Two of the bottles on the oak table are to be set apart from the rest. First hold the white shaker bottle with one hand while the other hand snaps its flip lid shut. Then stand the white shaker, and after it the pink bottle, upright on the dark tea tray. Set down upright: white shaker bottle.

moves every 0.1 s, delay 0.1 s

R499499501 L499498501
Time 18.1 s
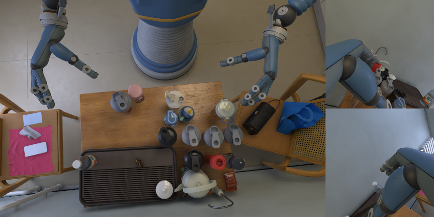C580 R419695303552548429422492438154t526483696i537667699m507668700r478668694e458586412 L577716317420545460462513592154t526517696i537333699m507332700r478331694e683644445

Lt511494502i500495498m500498500
L499498501t559458501i503476489m500486498r499494498
Lt591411479i506455473m500464493r498481493
Lt577374447i509448462m501447481r494454477
Lt513368427i506466471m501445468r494455474
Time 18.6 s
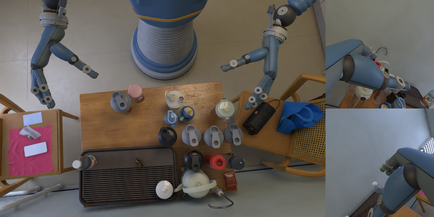C580 R419695303552548429422492438154t526483696i537667699m507668700r478668694e458586412 L577716316420545460462513591110t624429675i543293676m507293691r475306684e683644445

Lt470407444m501471479r494464473
Lt470458476i501491491m500485486r497486487
Lt487491496i499497496m500496497
Lt497514511i490533525m499537525r501515513
Lt488535519i484588542m499614529r504581533
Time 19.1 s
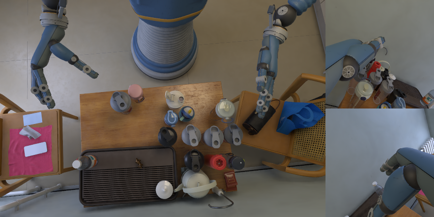C580 R420695303552548429422492438154t526483696i537667699m507668700r478668694e458586412 L577716317420545460462513592037t596342626i542289673m508270676r470277664e683644445

Lt472556516i488616530m502655474r509644498
Lt453566498i498600506m504615426r510633434
Lt458554492i502553494m504547435r508569422
Lt475530490i501518496
Lt486511492i500501500m500502490r501502489
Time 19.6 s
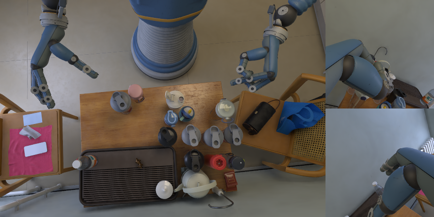C580 R419695303552548429422492438154t526483696i537667699m507668700r478668694e458586412 L577716317420545460462513592000t552425637i532422699m510430626r482436614e683644445

Rt500501500i500499500m500499500r500499500 Lt488504494i500500499r500500493
R505499500499499499500t500509502i500491501m500491500r500491500 L497498501t497502498i500503499m500500496
R514500498497497499500t500512502i500487501m500488500r500488500 L495499501499501499500t498501498i500503499
R528499492494493498500t500515501i500487500m500488500r500488500 L492500501i500500499
R541498484491488497500t500511500i500488500m500488500r500488500e497513475 L490501500499502498500t499499497
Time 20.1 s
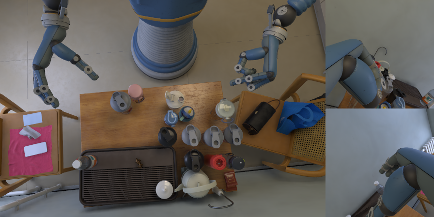C580 R424695302554546430424491436133t527496699i537653700m507656700r478656694e459586410 L576716317420545460463514592000t540432632i532423698m510430619r482436607e683644444

R552495477488484496500t500509499i500488500m500488500r500488500e492517468 L487501500499502497500t499498497i500499500
R556493473486482496500t500510500i500494500m500488500r500488500e489520463 L484501500499503496500i499497501
R558490471485481495500t500505500i500495500m500495500r500495500e486522461 L481500500498503496500t498497498i500498501
R558489470484481495500t500505500i500496500m500495500r500496500e485525460 L479500500498504495500i500499500
R558489469484480494500i500497500m500499500e487528459 L477500500497505495500t498498499
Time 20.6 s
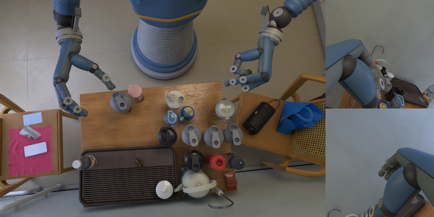C580 R448692291572530438441481422106t527509698i537640700m507642700r478642694e455593398 L570717316421549463467518593000t538430629i532423698m510430619r482436607e680641438

R559489469484480494500t500512500i500493500m500496500e489531459 L477501500497505494500
R560489469485480494500t500503500i500497500m500499500e493533459 L477501500497506494500i500501500
R562490469485481495500t500498500i500501500e497535460 L478500500497506494500i500500501
R563491471485482495500e501537461 L478500500497506494500
R565493473486483495500e506539463 L479499500497506493500
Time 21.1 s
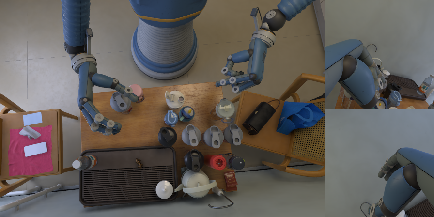C580 R474687278589514456463466414101t527512698i537638700m507639700r478640694e453606383 L561718316423554467476524594000t537430629i532423698m510430619r482436607e675637431

R566498478488485495500i500501500e512538468 L480499500497506493500
R567503485490488495500e518536473 L480499500497505493500
R563514499495495497500e526527484 L481500500497505494500
R557524517501503498500e533514497 L481500500497505494500
R543533533508510500500e531500508 L481499500497506494500
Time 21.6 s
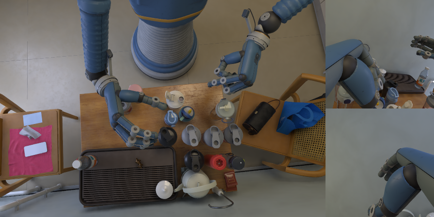C580 R501690274595504469474457414102t527511698i537639700m507639700r478640694e461617374 L554719315426560470486530594000t537430629i532423698m510430619r482436607e669632425

R529538544512515502500e515489513 L482499501497506494500
R515539548515517503500e509485516 L482499501497506493500
R506539548516518504500e506485515 L481499500497505493500
R502538547516517504500e499487511 L481499499497505493500
R500537546516516504500e501490510 L482499499497505494500
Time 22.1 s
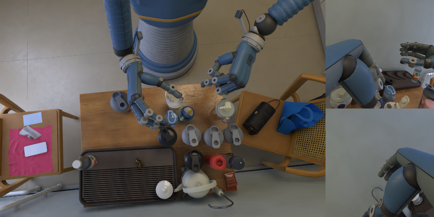C580 R509707291583515447452473417102t527511698i537639700m507639700r478640694e467610382 L547720315429566474497534594000t537430629i532423698m510430619r482436607e662628420

R499536546516516504500e507492510 L483500499497505494500
R499537546516516504500e503496505 L484500500497505494500
R499536545516517504500e500500500 L485499500497505494500
R499538545516517503500 L485499500497505494500
R499539544516516503500e509508496 L485499500497505495500
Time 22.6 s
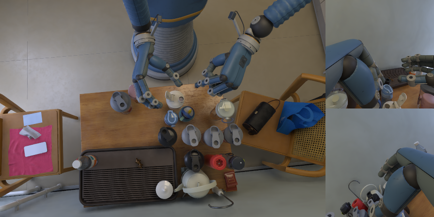C580 R507723309565533431431487429102t527511698i537639700m507639700r478640694e469608384 L541721315433571477507538592000t537430629i532423698m510430619r482436607e657624416

R501541544515516503500e504516486 L486499500497504495500
R503544543515517503500e506523482 L488499500498503496500
R506549541516517503500e510532477 L489498500498503496500
R510552534514515502500e509544468 L490498500498503496500
R514555524511511501500e512552465 L491498501498503497500
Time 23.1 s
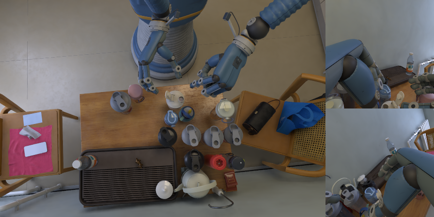C580 R508743326544551426415497448102t527511698i537639700m507639700r478640694e475618378 L536721314437574478515540591000t537430629i532423698m510430619r482436607e652622413

R514554510508507500500e508557465 L492499501499502497500
R510550497504503500500e498558464 L493500501499502498500
R505542489e493550470 L494499501499502498500
R500532487 L494499501
R499521490 L495498501499501499500
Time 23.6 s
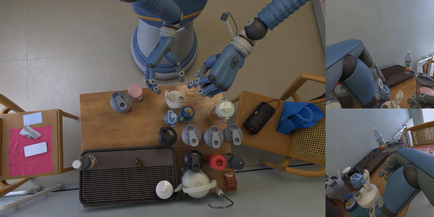C580 R512763326538556426411499454102t527511698i537639700m507639700r478640694e477639366 L534722314438576479519541589000t537430629i532423698m510430619r482436607e649621412

R499510494 L496498502
R499503498 L498498502
hold
hold
hold
hold
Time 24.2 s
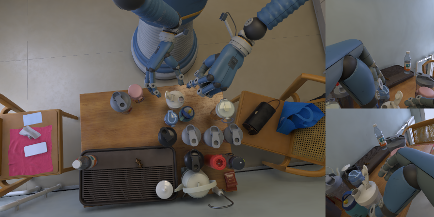C580 R512766324539556426412500453102t527511698i537639700m507639700r478640694e476642364 L534722314439576478519541589000t537430629i532423698m510430619r482436607e649620412

hold
R498497501 L497497502
hold
hold
hold
hold
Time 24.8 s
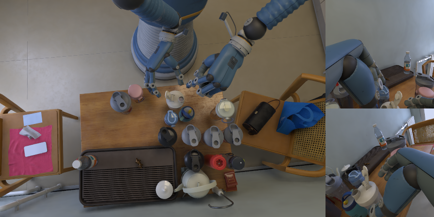C580 R511766324539556426412500453102t527511698i537639700m507639700r478640694e476641364 L533721314439576478519541589000t537430629i532423698m510430619r482436607e649620412

R503504494 L490501501499502497500
R507510486 L479504500498504495500
R511517478 L466506499496508491500
R513520475t500504500i500496500m500496500r500496500 L458508498495510488500
R514519475t500505500i500495500m500495500r500495500 L455507498493513485500
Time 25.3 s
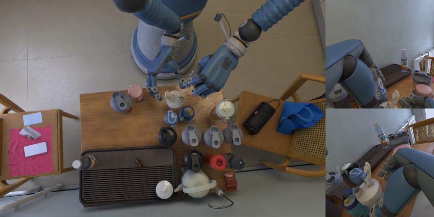C580 R515771318538556426411500453101t527512698i537638700m507638700r478639694e477645363 L525724314443580480529542586000t537430629i532423698m510430619r482436607e640617406

R513518477501500499500t500508500i500491500m500492500r500492500e496523490 L455507500493514483500
R511514480t500504500i500495500m500495500r500495500e491521489 L456506500492514483500
R508511485t500504500i500495500m500495500r500495500 L455508500492514483500
R504506491500500500500t500503500i500495500m500495500r500495500 L454513500492514483500
Rt500503500i500495500m500495500r500495500 L457519499492514484500
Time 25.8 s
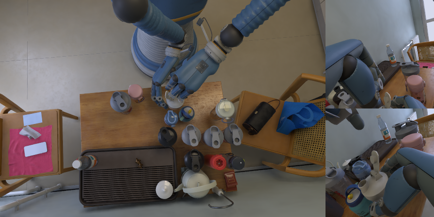C580 R519777310538556427411500454083t527520698i537628700m507629700r478630694e477653360 L508729313460590482556539573000t537430629i532423698m510430619r482436607e617610399

Rt500504500i500495500m500495500r500495500 L470529499494511488500
Rt500504500i500495500m500495500r500495500 L485536499495507493500
Rt500499500i500495500m500495500r500495500 L498536499497503497500
Rt500504500i500498500m500499500r500494500 L504531500
Rt500514499i500495499m500498499r500496500 L506523500
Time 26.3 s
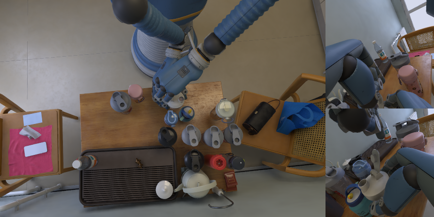C580 R519777309538556427411500454077t527520698i537622700m507623700r478621694e477653360 L501742312469593480568536564000t537430629i532423698m510430619r482436607e605614391

Rt501524497i500491498m500496498 L504518501
Rt501524496i500488498m500494498 L502511501
Rt501524496i500485498m500491498r500498500
Rt501523497
hold
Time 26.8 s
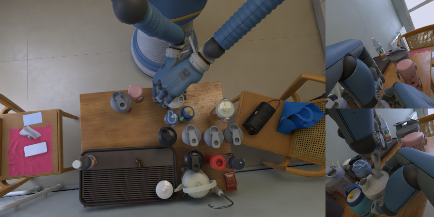C580 R519777309538556427411500454073t526525698i537624699m507625699r478618694e477653360 L502748312469593480567537564000t537430629i532423698m510430619r482436607e605617389

Rt502523497
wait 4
R500498502 L500498501
hold
hold
R500498501
hold
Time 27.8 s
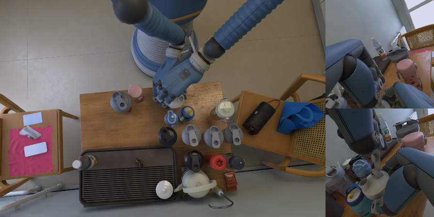C580 R519777310538556427411500454073t526525698i537623699m507624699r478618694e477653360 L503747312469593480567537564000t537430629i532423698m510430619r482436607e605617389

hold
L508496499
L517494498
L525490496
L529487497
L531489496
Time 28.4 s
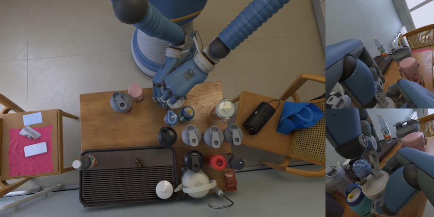C580 R520777309539556427411500454073t526525698i537623699m507624699r478618694e477653360 L510745311469593480567537564000t537430629i532423698m510430619r482436607e613618391

L531493496
L531501496
L530507496
L528513496
L525518497
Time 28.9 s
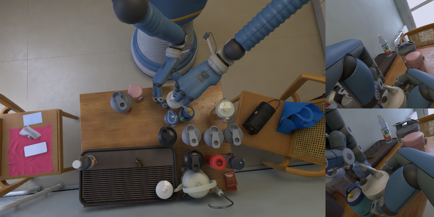C580 R520777310539556427411500454073t526525698i537623699m507624699r478618694e477653360 L523746309469593480567537564000t537430629i532423698m510430619r482436607e629624393

L520518498
L514517499
L508514500
L504512501
L501511501
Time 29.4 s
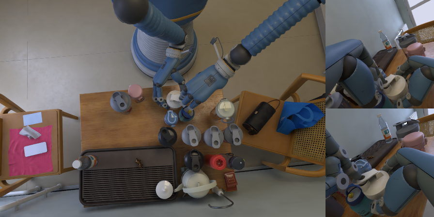C580 R520777310538556427411500454073t526525698i537623699m507624699r478618694e477653360 L529753307468593480567537564000t537430629i532423698m510430619r482436607e636631392

L500511502
L499513502
L499513502
L499513503
L499513503i499499500
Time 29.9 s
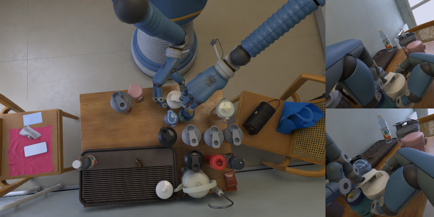C580 R520777309538556427411500454073t526525698i537624699m507624699r478618694e477653360 L529755307468592479567538564000t536430629i532424698m510430619r482436607e636633391

hold
hold
L498500503i499499500
L499488503501500499500i499498501
L501471504499500501500
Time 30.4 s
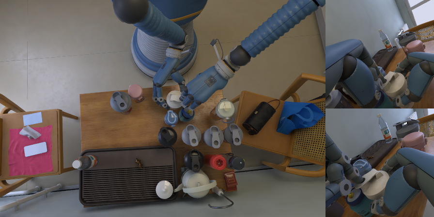C580 R520777309538556427411500454073t526525698i537623699m507624699r478618694e477653360 L530755308468593480567537564000t536430629i532423699m510430619r482436607e636633392

R499496501 L505458506497500503500i499500500
R498490504 L517466512492500508500i500501500
R496481506 L530487518488500512500e561540524
R494470508 L543508524485500516500e571560525
R491459509 L550515526485500519500i500501500e575573531
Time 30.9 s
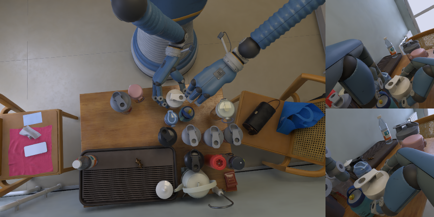C580 R519773311539556427411500454073t526525698i537623699m507624699r478618694e475649361 L538745311459585468562552559000t537429629i532423699m510430619r482436607e652636402

R487447511 L554506527489501517500
R481438513 L554493526494501513500
R477432513 L548480522499502508500
R473430509 L540475517503502504500
R470435497 L530479512
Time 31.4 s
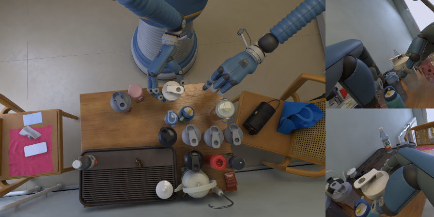C580 R512749316539556427411500454073t527525698i537623699m507624699r478618694e463627368 L558742320444573460552568552000t537430629i532423698m510430619r482436607e676652422

R467442481 L522485508504501500500
R466454463t503523497i499485498 L513493505
R466465449
R468477441 L502499501
R468485436
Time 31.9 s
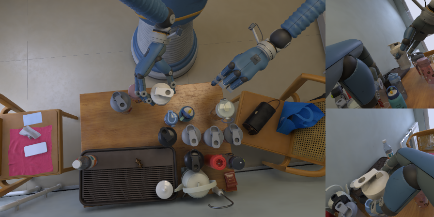C580 R499731301539556427412501453073t527525698i536623699m507624699r478618694e440612375 L564739322444574463552566554000t537430629i532423698m510430619r482436607e678649428

R470491434
R471494433
R472498433
R473501432
R475504432
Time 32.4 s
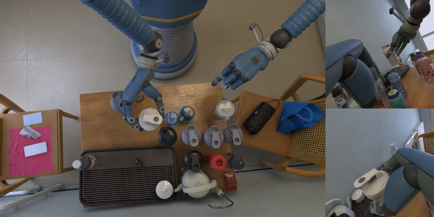C580 R488730273539556427412501453073t528525698i536623699m507624699r478618694e429616373 L564739322444574463552566554000t537430629i532423698m510430619r482436607e678649428

R476506431
R479509432
R480512432
R483516433499500500500
R485521433
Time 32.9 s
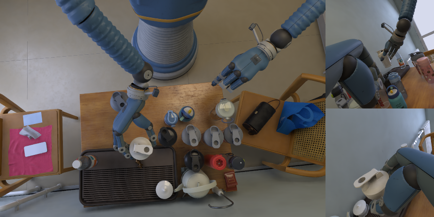C580 R480735244539557428412501453073t528525698i536623699m507624699r478618694e427627366 L564739322444574463552566554000t537430629i532423698m510430619r482436607e678649428

R488526434t501523497
R492530436
R494535440
R496538444
R497541454
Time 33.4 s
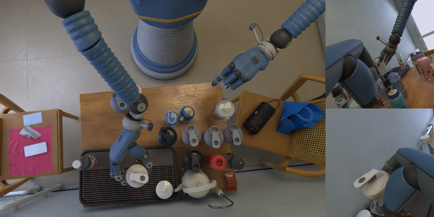C580 R477748217540557428412501452073t527525698i536623699m507624699r478618694e433647356 L565739322444574463552566554000t537430629i532423698m510430619r482436607e679649428

R497541465
R498537480
R498532491
R499525498
R500520501
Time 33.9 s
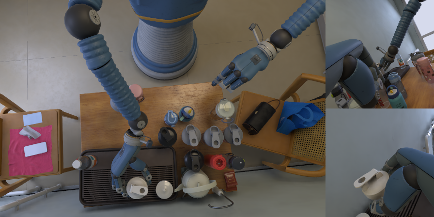C580 R476763206540556427412501452073t527525698i536623699m507624699r478618694e438664351 L564739322444574463552566554000t537430629i532423698m510430619r482436607e679649428

R500512502t500523497
hold
hold
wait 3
L498498501
R498499502
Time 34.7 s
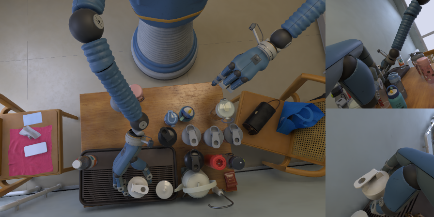C580 R476766207539556427412500453073t526525698i536623699m507624699r478618694e439667350 L564739322444574463552566554000t537430629i532423698m510430619r482436607e679649428

hold
hold
R498498502
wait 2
R499499501
R499501501
R500502501
R500503502
R499503502
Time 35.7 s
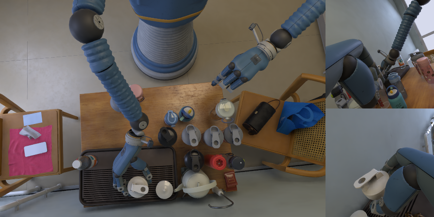C580 R476767206539556427412500453073t526525698i536623699m507624699r478618694e439668350 L564739322444574463552566554000t537430629i532423698m510430619r482436607e678649428

R499504502
R498504502
R498504502
R498503502
R499498502
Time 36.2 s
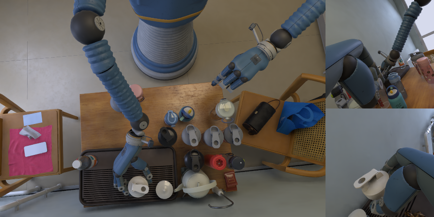C580 R476769207539556427412500453073t526525698i536623699m507624699r478618694e439669350 L564738322444574463552566554000t537430629i532423698m510430619r482436607e678649428

hold
hold
hold
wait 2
R498498501t500512499i500492499m500496499
Rt501500500i500499500m500499500
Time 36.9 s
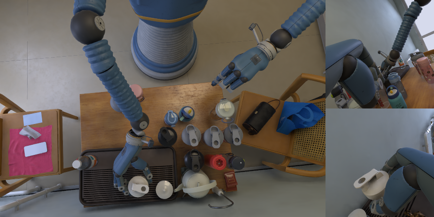C580 R476768207539556427412500453074t526524698i536623699m507624699r478618694e439669350 L564739322444574463552566554000t537430629i532423698m510430619r482436607e678649428

Rt500499500i500502500m500502500r500502500
Rt500498500i500503500m500503500r500503500
Rt500497500i500504500m500504500r500505500
Rt500493500i500508500m500507500r500512500
Rt500493500i500508500m500507500r500515500
Rt500496500r500511500
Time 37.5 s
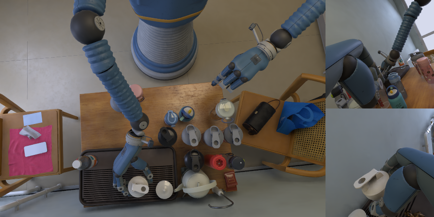C580 R476768207539556427412500453088t526517698i536631699m507631699r478628694e439669350 L564739322444574463552566554000t537430629i532423698m510430619r482436607e678649428

hold
hold
R497496505t500496500i500505500m500505500r500505500
R494491511
R489485519
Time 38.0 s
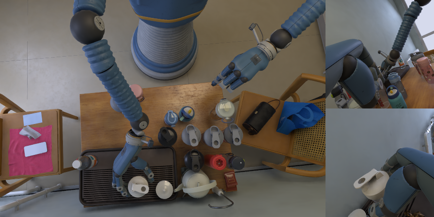C580 R476768208539556427412500453100t526512698i537638699m507638699r478639694e438667350 L564739322444574463552566554000t537430629i532423698m510430619r482436607e678649428

R486480525
R485473534500500500500
R487467543501501500500
R493460550501504500500t500502500i500498500r500495500
R502456555502507500500t500508500i500495500m500498500
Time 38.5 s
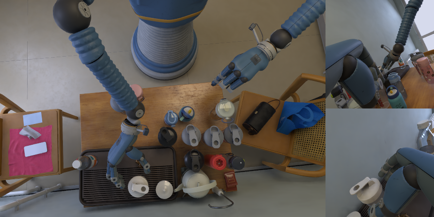C580 R470757222537555426411500455101t526512698i537639699m507639699r478639694e430651355 L564739322444574464552566554000t537430629i532423698m510430619r482436607e678649428

R512455556503510500500t500504500m500497500r500498500
R521456556504512500500t500506500i500496500r500499500
R526458556505514500500t501513499i500492500m500495500r500499500
R528460557505516500500t500499500i501500500m500498500
R528464560505517500500
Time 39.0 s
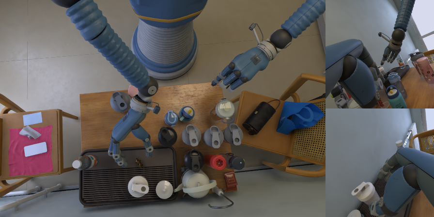C580 R477739244524558422404502472082t527524698i537630699m507634699r478635694e437631363 L564739322444574464552566554000t537430629i532423698m510430619r482436607e678649428

R527469563504518500500i500504500
R525475566504519500500
R523481568505519500500
R520487570505520500500
R517492571505520500500
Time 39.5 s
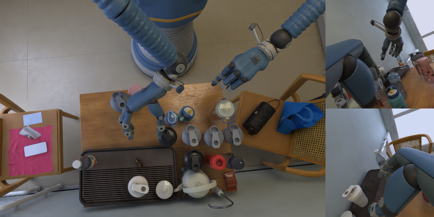C580 R486729271503563422400503499092t526516698i537634699m507634699r478635694e451621370 L564739322444574464552566554000t537430629i532423698m510430619r482436607e678648428

R514499572505520500500
R511504572505520500500
R508509571505520500500
R505514570505520500500
R501520569505519500500
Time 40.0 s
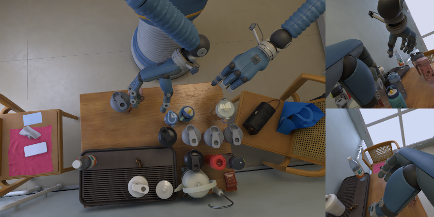C580 R490731300481567428404503528092t526516698i537634699m507634699r478635694e463621372 L564739322444574464552566554000t537430629i532423698m510430619r482436607e678648428

R497526567505518500500
R493531564504516500500
R490536561504515500500
R487541554504513500500
R483548545504511500500
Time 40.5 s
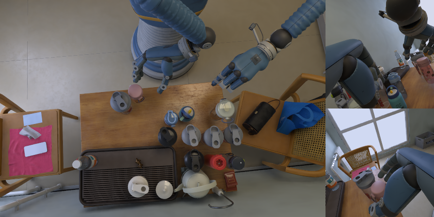C580 R487744326466570437413501549092t526516698i537634699m507634699r478635694e469627370 L564739322444574463552566554000t537430629i532423698m510430619r482436607e678649428

R480548528503508500500
R479545509
R482536494
R486526488
R490516490
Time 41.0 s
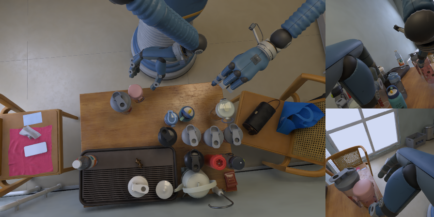C580 R479762330461571441416500555092t526516698i537634699m507634699r478635694e471637364 L564739322444574463552566554000t537430629i532423698m510430619r482436607e678649428

hold
R497502498
hold
R499499501
hold
hold
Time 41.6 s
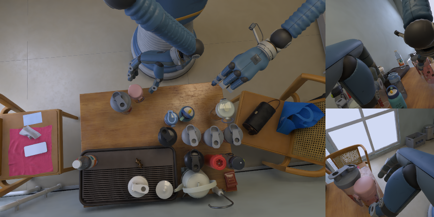C580 R478764329462572442416500555092t526516698i537634699m507634699r478635694e470639363 L564739322444574463552566554000t537430629i532423698m510430619r482436607e678649428

hold
hold
R500499500
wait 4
R495505496
R491513490
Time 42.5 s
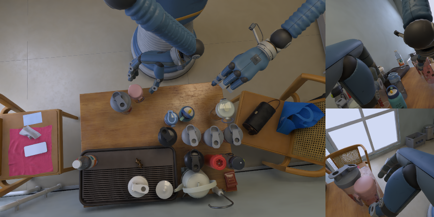C580 R478764328462572442416500555092t526516698i537634699m507634699r478635694e470639363 L564739322444574463552566554000t537430629i532423698m510430619r482436607e678649428

R487521484
R485525481t500505500i500495500m500496500r500496500
R485524480m500495500r500495500
R485523482500499499500t500509500i500491500m500492500r500492500
R488519485t500504500i500495500m500495500r500495500
